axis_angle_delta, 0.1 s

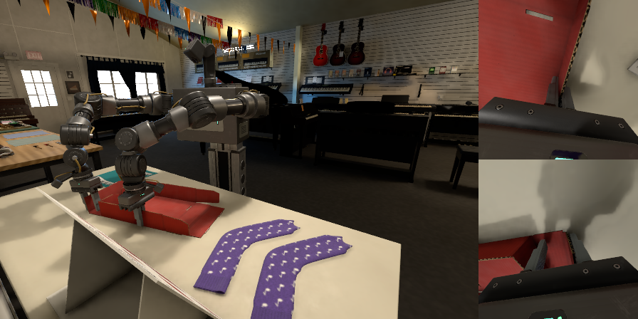R 598 -243 821, -1 13 -99, 4 -99 -13, 45. L 605 9 818, 0 0 -100, 100 4 0, 3. Base. Camera 1098 591 1254, -88 -37 -30, -38 92 -2

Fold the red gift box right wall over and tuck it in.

right position: 0.0 0.5 -0.6; rotation: -1.00 0.04 0.00 2.0
left position: 0.0 -0.1 -0.3; rotation: -0.25 0.22 -0.94 0.2; gripper: 0.5
base: 0.0 0.0 0.0
